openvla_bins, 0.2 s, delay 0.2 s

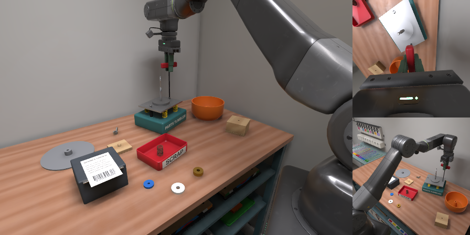R -32 -221 852, -1 91 42, -54 -35 76, 16. Base. Camera 402, 0 -91 -42

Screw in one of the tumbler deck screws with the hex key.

128 128 128 128 202 162 0 128 128 128
